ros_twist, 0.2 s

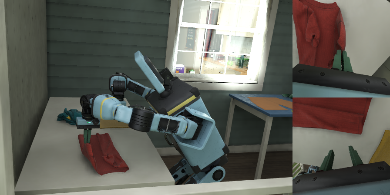R 401 -130 942, 0 1 -100, 42 -91 -1, 43. L 598 145 927, 5 0 -100, 99 14 5, 4. Base. Camera 665 1451 1514, -26 -93 -26, -97 25 8

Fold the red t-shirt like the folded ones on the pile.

right_twist: {linear: {x: 0.000, y: 0.000, z: 0.000}, angular: {x: 0.00, y: 0.00, z: 0.00}}
right_gripper: {position: 0.043}
left_twist: {linear: {x: 0.052, y: 0.007, z: 0.000}, angular: {x: 0.01, y: -0.07, z: 0.00}}
left_gripper: {position: 0.005}
cmd_vel: {linear: {x: 0.000, y: 0.000}, angular: {z: 0.00}}
